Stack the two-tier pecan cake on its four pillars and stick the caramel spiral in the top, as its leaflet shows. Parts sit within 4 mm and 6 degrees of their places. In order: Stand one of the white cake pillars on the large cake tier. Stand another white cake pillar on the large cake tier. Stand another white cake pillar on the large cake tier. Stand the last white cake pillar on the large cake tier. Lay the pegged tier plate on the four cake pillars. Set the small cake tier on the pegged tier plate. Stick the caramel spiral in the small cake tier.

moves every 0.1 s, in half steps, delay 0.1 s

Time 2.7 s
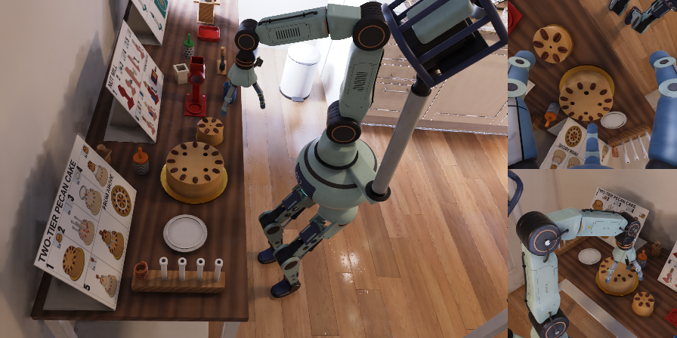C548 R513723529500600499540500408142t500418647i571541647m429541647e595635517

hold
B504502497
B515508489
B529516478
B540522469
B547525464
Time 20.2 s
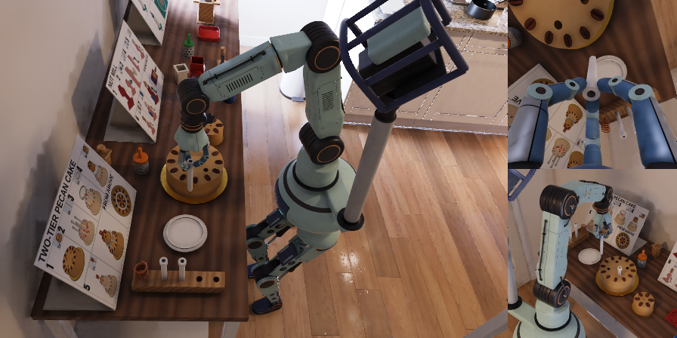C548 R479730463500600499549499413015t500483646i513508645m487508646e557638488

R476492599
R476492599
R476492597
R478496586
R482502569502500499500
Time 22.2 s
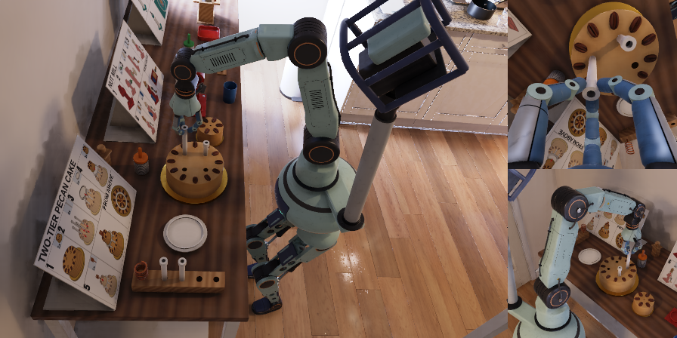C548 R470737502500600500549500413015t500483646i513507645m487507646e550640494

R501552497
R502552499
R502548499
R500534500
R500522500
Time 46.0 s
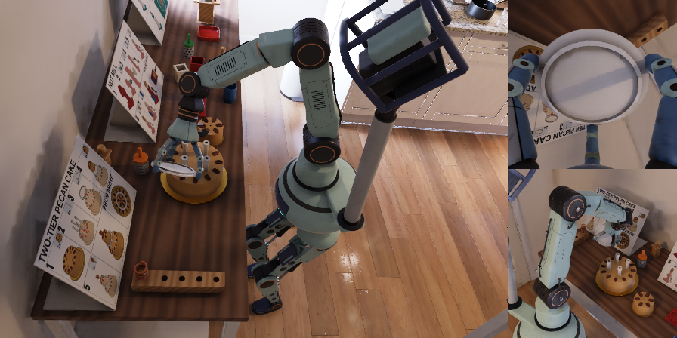C548 R467735460483577438535446424134t500424647i565537647m436537648e551639493

R493496516492502501500
hold
R500500500
hold
R501500504504500500500
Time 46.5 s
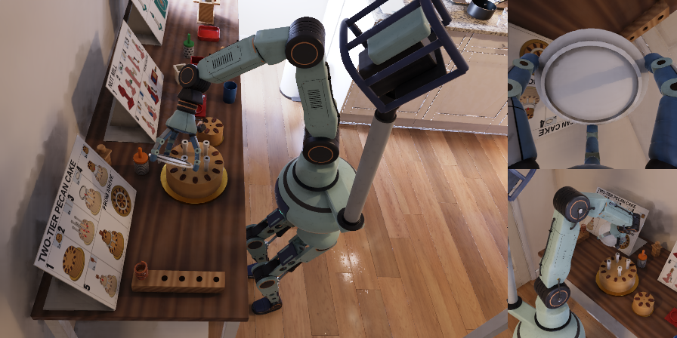C548 R465733464481572433534441427134t500424647i565537647m436537648e549640495

R512502519516500496500
R520506535528500494500
R524506544535498491500
R524506546537498490500
R523506549537498490500
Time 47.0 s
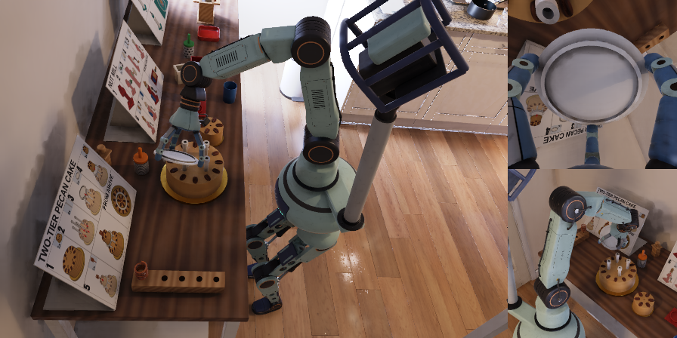C548 R469734471485583446532452418134t500424647i565537647m436537648e553639494

R523508549537498490500
R523508547538498492500
R523508547538498492500m513490503
R524508546537498490500
R523512543537498490500
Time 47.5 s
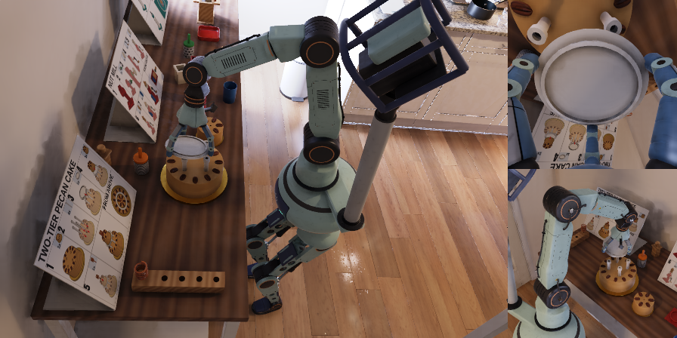C548 R475737485493597476531479407134t500424647i565537647m436537648e557637493

R518522536531498492500
R515534528523498493500
R508536516513500495500
R502530506
R503518501
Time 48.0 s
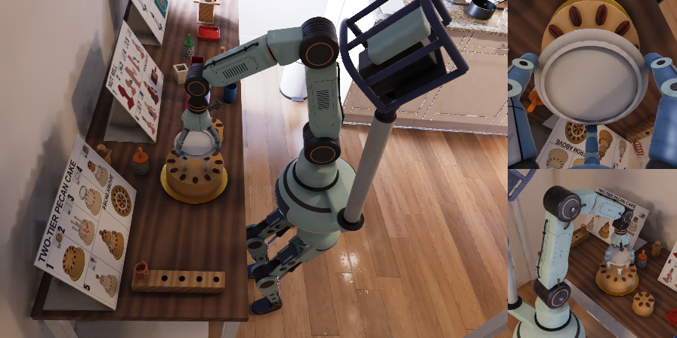C548 R480744494500600499531499405134t500424647i565536647m435536647e556638492

hold
hold
hold
hold
R500504500501498502500
R499510498503498503500i486489504
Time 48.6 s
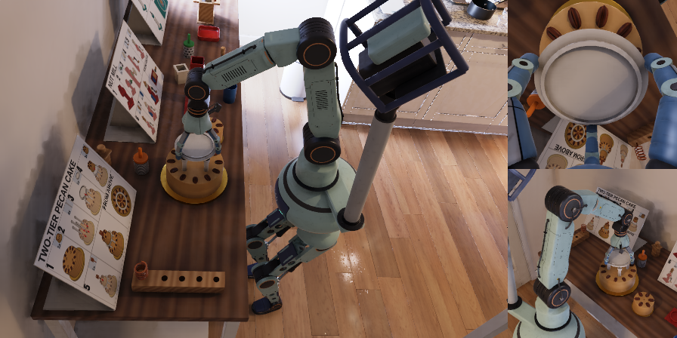C548 R481746494501600500531500405134t500424647i565536647m435536647e555638492

R499512498
R500510500
R501510502
R501510502
R500510500
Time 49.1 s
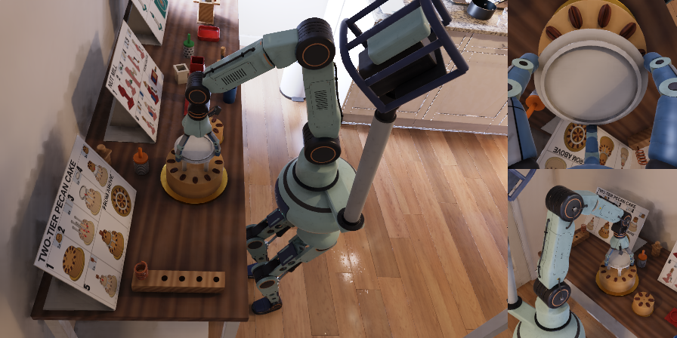C548 R480749494499600501532501405133t500424647i565535648m435536647e554638492

R500510500i486491503
R500508500
hold
hold
R500498500t500510502i488493502m511493502
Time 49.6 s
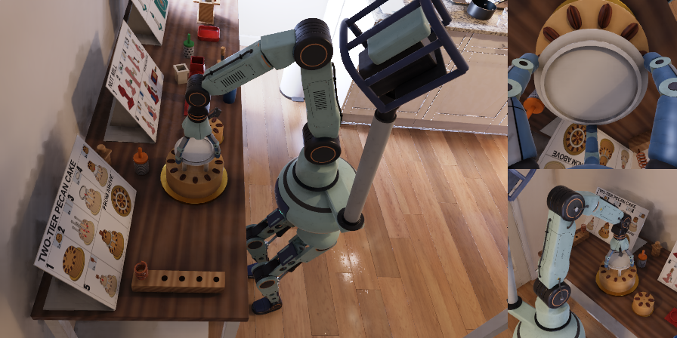C548 R480751494499600501531501405134t500424647i565535648m435536647e552639492

Rt500504501i496497501m504497501
R500496500t500499500i501500500m499500500
R500492500t500497500i503501500m498501500
R500472506t500495500i503501501m496502501
R503454518
R507456546i501502500m498502500
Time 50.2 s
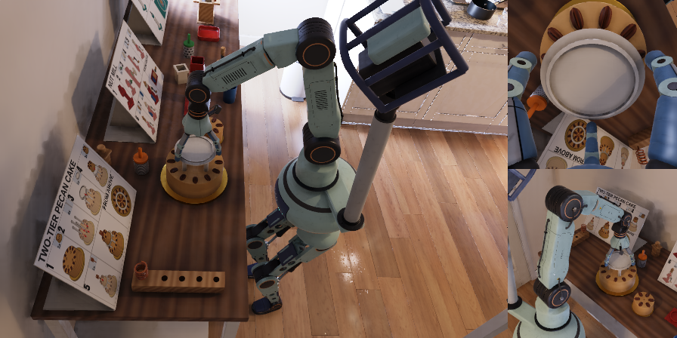C548 R480747495499600501531501405142t500419647i569537648m431538647e554638492

R512470575i501502499m499502499
R515486593i501503499
R517500599499500498500
R518506600
R516508603
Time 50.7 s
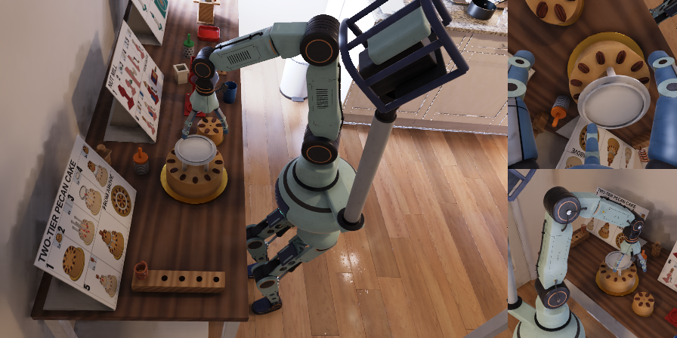C548 R484741517500600500532500405142t500417647i570540647m429540647e558637495

R515520599
R515536593502498499500
R513558578
R509574561
R507576546
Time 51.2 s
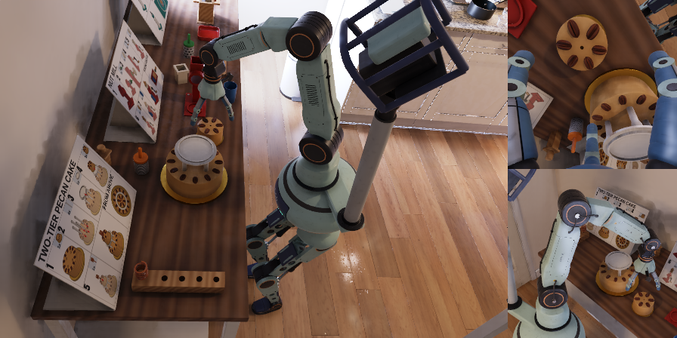C548 R488751541500600500532500405142t500417647i570541647m429540647e551639502

R505566535
R504548522500500500500
R503532514
R502514506
hold
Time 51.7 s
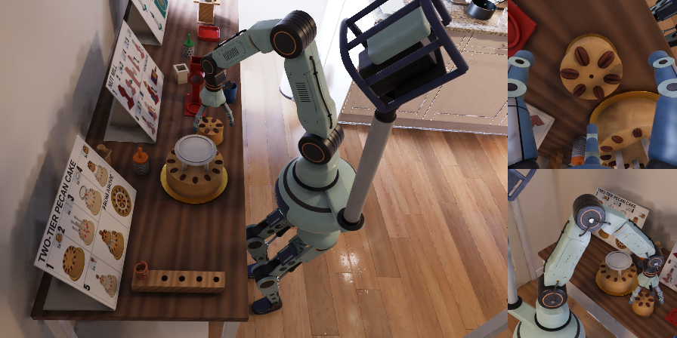C548 R490765549500600499532499405142t500417647i570541647m429540647e542644510

R500500500
hold
hold
hold
R500522500t500512500i490495499m510494500
R497544499
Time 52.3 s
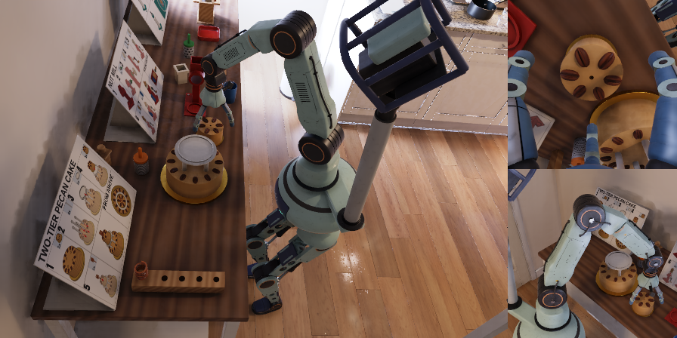C548 R490765549500600500532500405142t500418647i570540647m430540647e542644510

R497552499t500511499i492495499m510495499
R498550501t500507499i492495499m508496499
R500540500t500506500i496497500m504498500
R502526499t500506500i496497500m504498500
R502514499t500498501i495497501m505497501
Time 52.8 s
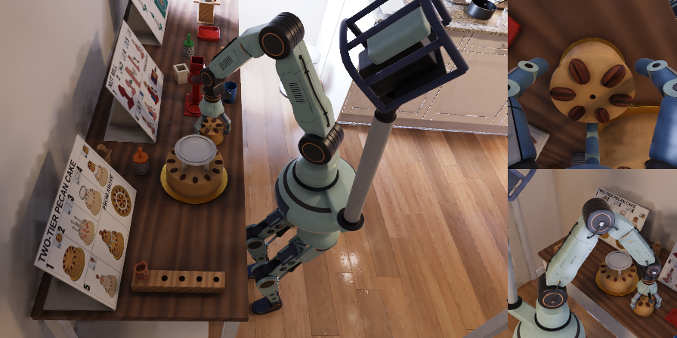C548 R489778549500600500532500405114t500435646i556532646m444532646e535649514

Rt500499500i498499500m502499500
Rt500499500m501499500
Rt500506500i494497500m506496500
Ri496498500m504498500
Rt500505500i496498500m504498500
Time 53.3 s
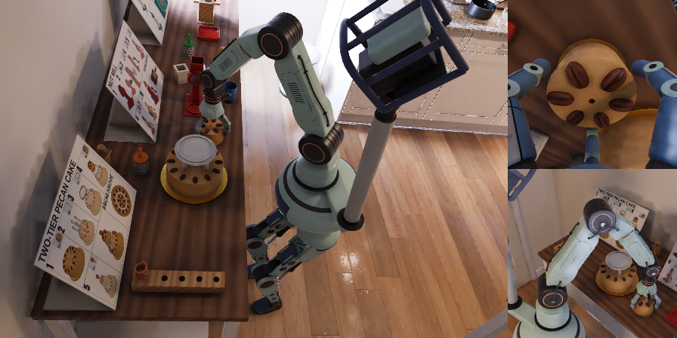C548 R489779549500600500532500405104t500437647i551529647m449529647e534649515

Rt500504500i496498500m504498500
Ri496498500
Rt500503500i496497500m504498500
Rt500504500i501500500m500500499
Rt500504500i501500500
Rt500501500i496498500m503498500
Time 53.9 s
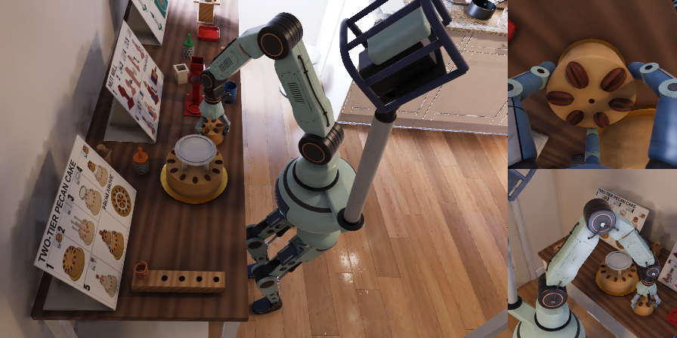C548 R489779549500600500532500405096t500443647i549528647m453527646e534649515

Rt500504500i490495500m509495500
Rt500507500i487493499m512493500
R500496500t500508500
R499476498
R498448494
R497424482500494500500m510495499
R495412472500490500500
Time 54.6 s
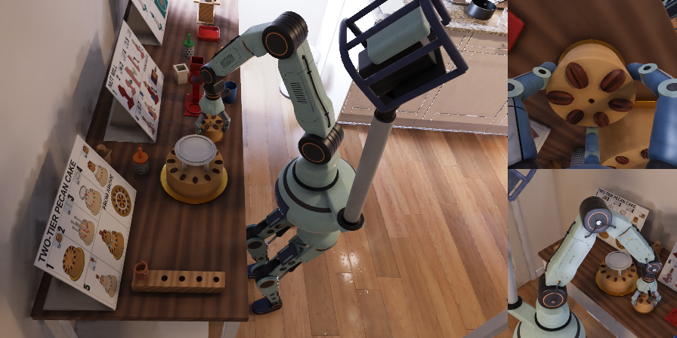C548 R489771548500600500533500405091t500444647i546527646m455526647e537647513

R493408460500486500500
R492408452500484500500
R491410450499484498500
R490412448499484498500
R490418442500484500500i492494500
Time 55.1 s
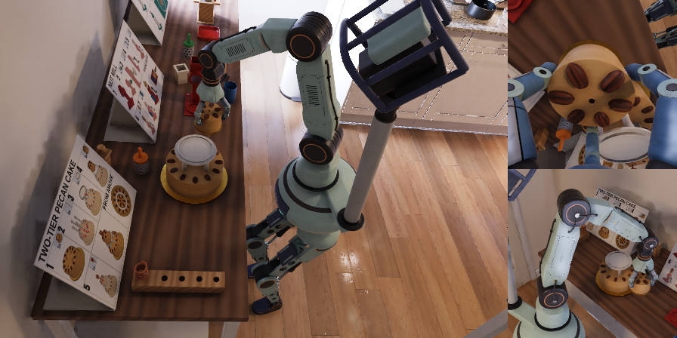C548 R487747536500600500545500411090t500445647i545526646m455526647e551639501

R488428432500484500500
R485448418497482499500
R486474409497482499500
R484490403500482500500
R484498403498484501500
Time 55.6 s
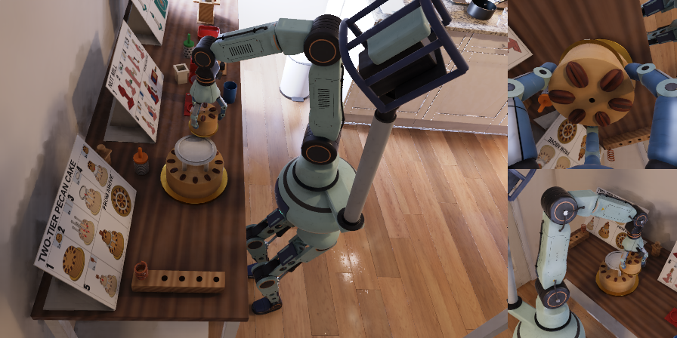C548 R484733514500600501559501420089t500445647i545525647m456526647e561636495

R486502413497488499500
R488506430497490499500
R489510451498490501500
R495512470498492501500
R499508486
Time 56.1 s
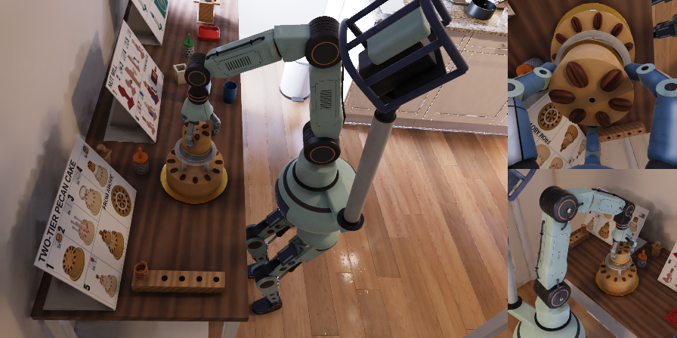C548 R480735495500600501568500427089t500445647i545525647m456525647e560637493

R500502496498498501500
R500500500
hold
Ri492496499m507494499
hold
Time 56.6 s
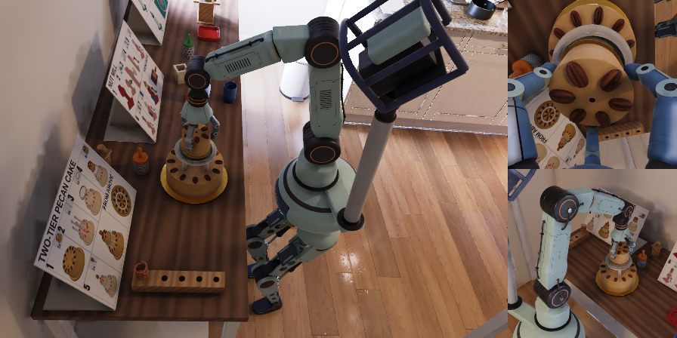C548 R480736494500600500569500428088t500445647i545525647m456525646e559637492

R500500500
R500504500
R500508500
R500510500
R500510500
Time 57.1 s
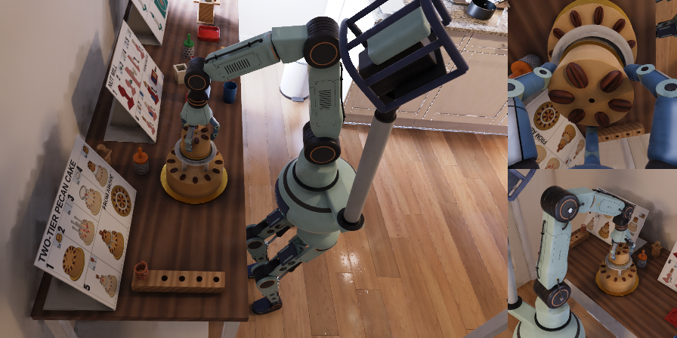C548 R480738494500600500569500428088t500445647i544526647m456525646e559637492

R502508499
R502506499
hold
Ri494494500m508496500
hold
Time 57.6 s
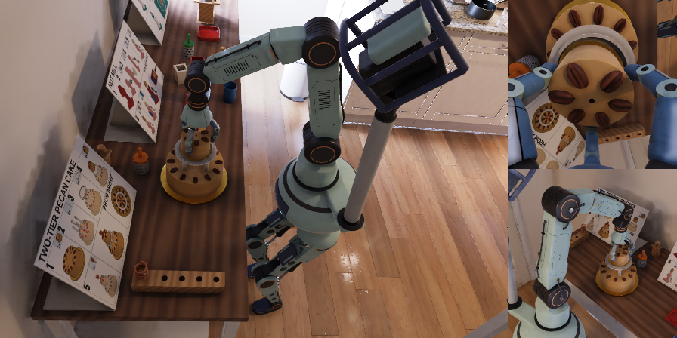C548 R480740494500600500569500428088t500445647i544526647m456525646e558637492

hold
hold
Ri492495499m508495499
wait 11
Rt500504500i496498500m504497500
R501498502t500501500i499500500m501500500
R501496502t500498500i502501500m498501500
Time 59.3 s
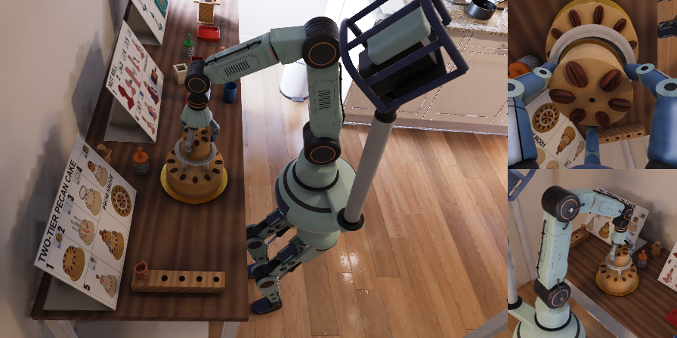C548 R480740494500600500569500428088t500445647i545525647m456525647e558637492

R500490500t500496500i504502500m497502500
R499468498t500491500i509505500m490505500
R500448494t500490500i511507500m489507500
R493438471500502500500t500495500i507505500m492505500
R485442444m497502500
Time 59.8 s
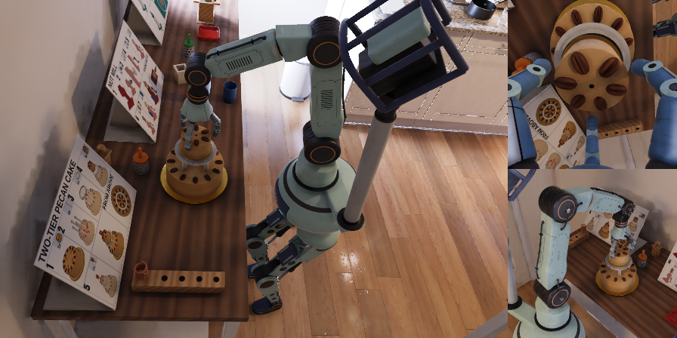C548 R480731493500600500569500427111t500435647i555531647m446531647e561636492

R479468418502504499500t500502500
R475492402500504500500
R473504397499504498500
R475510396497506499500
R475518396498506501500
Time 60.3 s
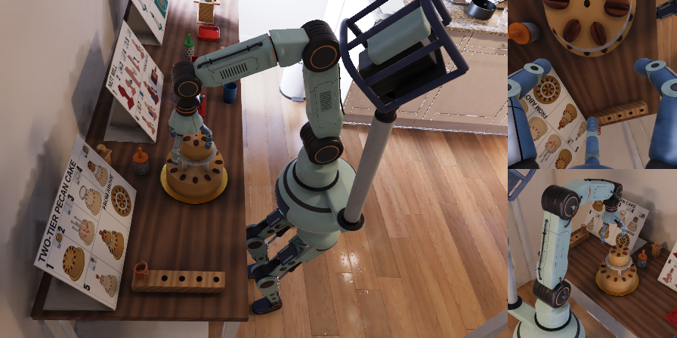C548 R474726468501600501566500425112t500436647i556532647m444532647e556638489

R474526401498504501500
R474534401498504501500
R476540404498504501500
R477544404498504501500
R476544404498504501500
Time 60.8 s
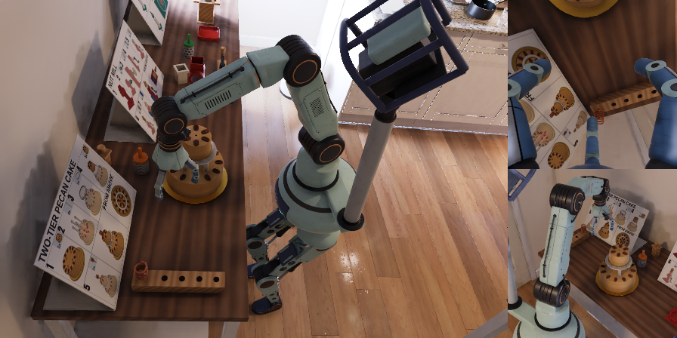C548 R467734441501600501563500422112t500436647i556532647m444532647e542644479

R476544404498506501500
R476544404
R476544404498504501500
R476544404499506503500
R476544404
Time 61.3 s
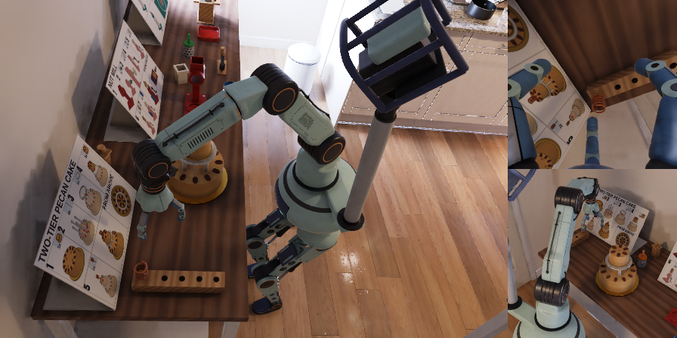C548 R460746415501600501559500419112t500436647i556532647m444532647e529657464

R475542409498504501500
R477538419498504501500
R481532430498504501500
R487522451
R492516469
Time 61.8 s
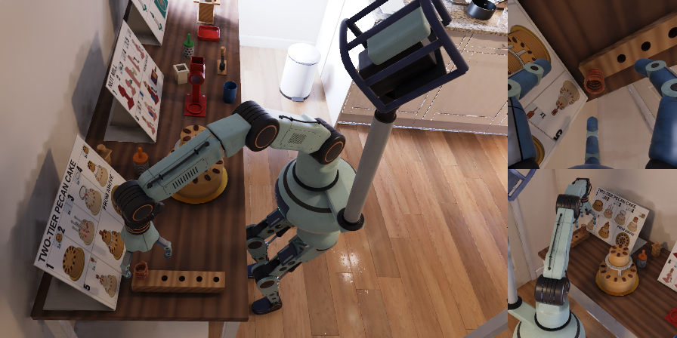C548 R455756393501600501556500417112t500436647i556532647m444532647e520675449

R496508484
hold
hold
hold
R498508501498502501500t500511500i491495500m509495500
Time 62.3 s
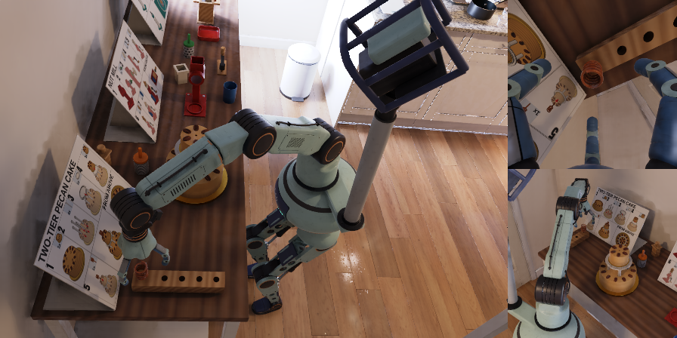C548 R454757390501600501556500417112t500436647i556532647m444532647e519680446

R499518498
R499524498i491495500m509495500
R499528498t500504500i491495500m510494500
R500528500t500503500i491494500m510494500
R500528500t500504500i490494500m510494500
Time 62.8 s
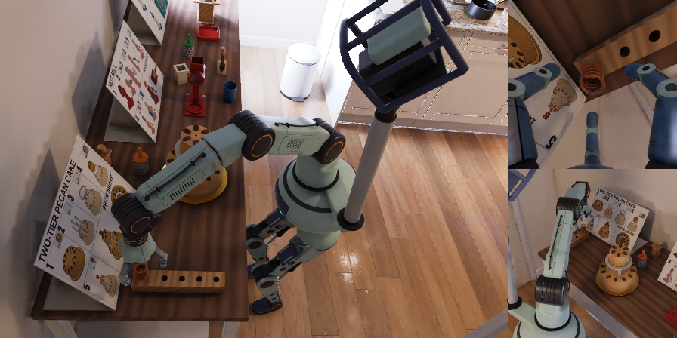C548 R454763390500600500555500417086t500448647i544525647m457525647e518681446

R500526500t500506500i490494500m511494500
R500522500t500511500i489494500m511494500
R500518500t500512500i489494500m511494500
R500516500t500512499i488493499m511493499
R500512500t500513499i488493499m511493499
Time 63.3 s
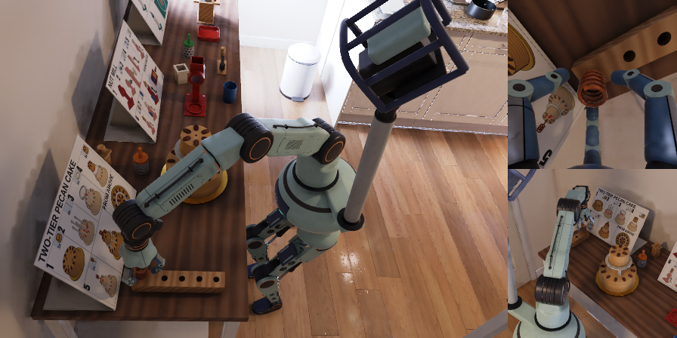C548 R454769390500600500555500417053t500461647i528516647m472516647e517683445

R500508500t500513500i489494500m510494500
Rt500512500i496497500m504498500
Rt500511500i501500500m499501500
R500502500t500501498i494497497m505497497
Rt500503497i488493494m511493495
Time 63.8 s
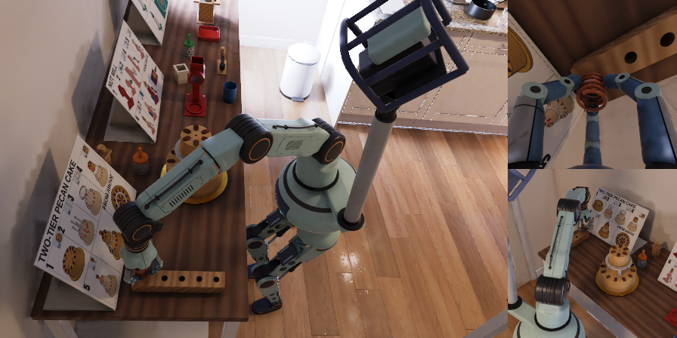C548 R454770390500600500555500417033t500477647i522513648m479512647e517684445

Rt500505496i484490492m515491493
R500496500i486492493m514494494
R501472502i486493494
R501446502m513496495
R502422510
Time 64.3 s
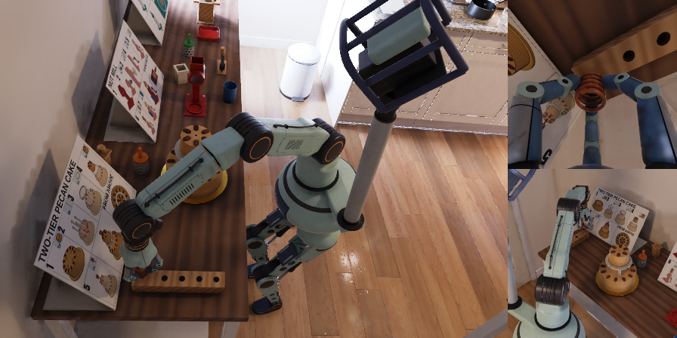C548 R454766390500600500555500417030t500474646i520511646m481510646e517683445

R505412524
R513420549
R519436572500498500500
R521446586
R521452593502498499500
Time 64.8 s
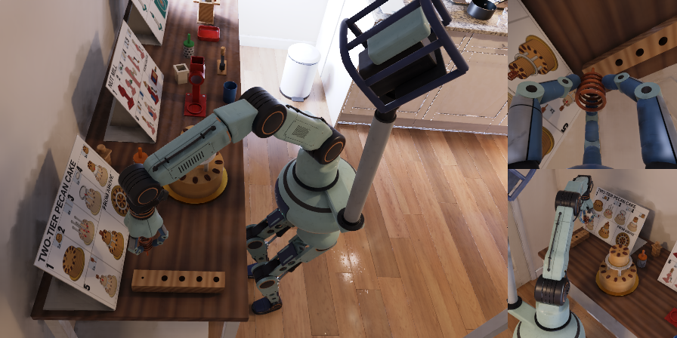C548 R457746402499600499556500417030t500474646i520511646m481510646e523668454

R524454594
R524456594502498499500
R524456594
R524456594501498497500
R522454595
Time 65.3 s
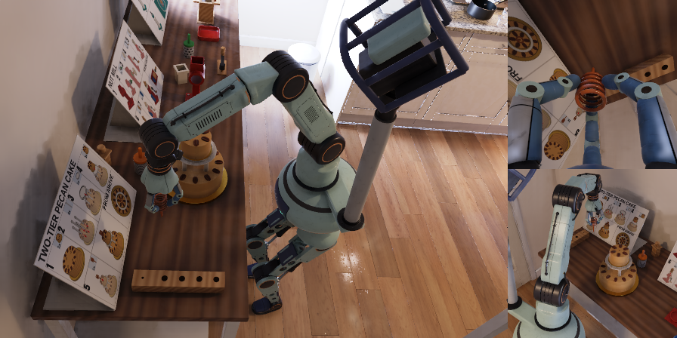C548 R464734428499600499557500418030t500474646i520511646m481510646e535651471

R522454595502498499500
R524456594502498499500
R524456594502498499500
R522456595502498499500
R522456595502498499500
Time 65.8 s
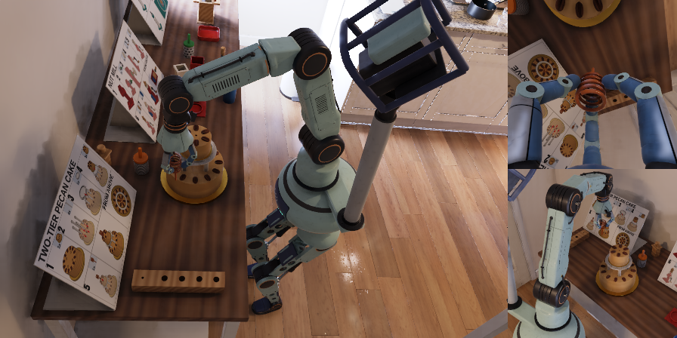C548 R470722453499600499559500419030t500475646i520511646m481510646e548641484

R522456595502498499500
R523458596502498499500
R524466596i486494494m514497494
R523476596502498499500
R521492586
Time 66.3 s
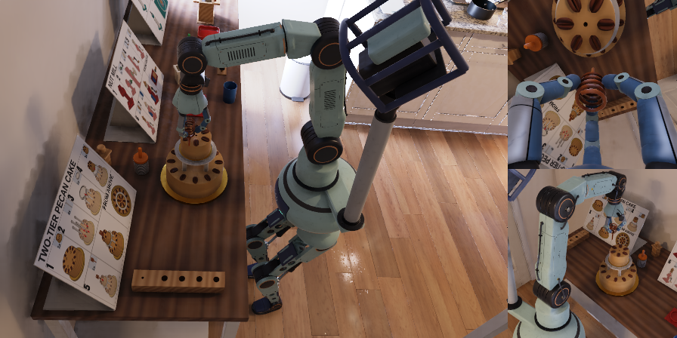C548 R477711479499600499560500420030t500475646i520511646m481510646e562636491

R518502574501498497500
R511512549
R505516530
R502512512
R500504504503500501500
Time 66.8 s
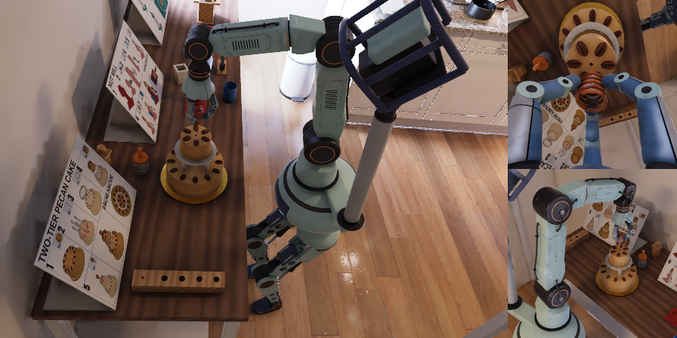C548 R480713494500600499561499421030t500475646i520511646m482511646e566635492

hold
hold
hold
R501504497503500501500
R500508496503500503500
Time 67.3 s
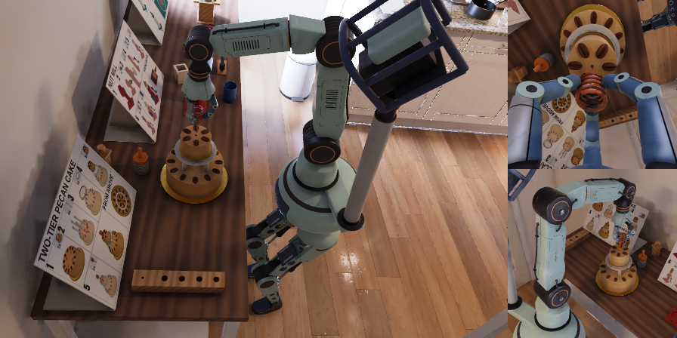C548 R480713494500600500561500421030t500475646i520511646m482511646e566635492

R500510496504500505500
R499510498
R499510498i485495494m513496495
R499512498
R500512500
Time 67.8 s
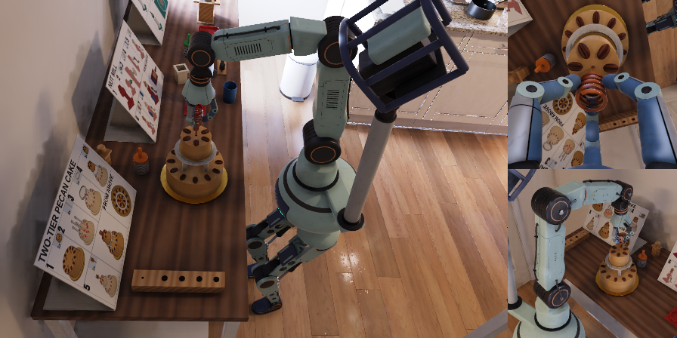C548 R480716494497600503561504421030t500475646i520511646m482511646e567635492

R501512502
R500510500
R500510500
R500510500
R500512500
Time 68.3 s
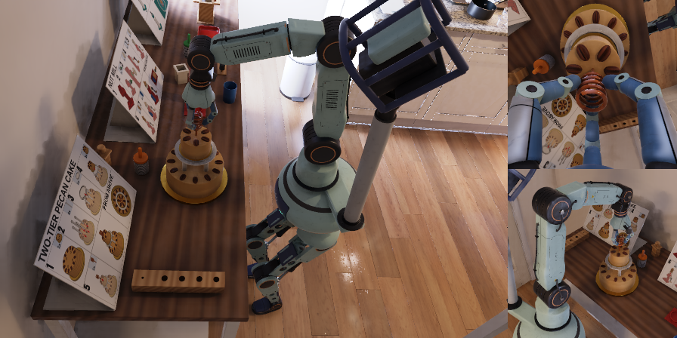C548 R480719494497600503561504421030t500475645i520512646m481511646e566635492

R502512499
R500512500
R500510500499500503500
R500510500
R502510499
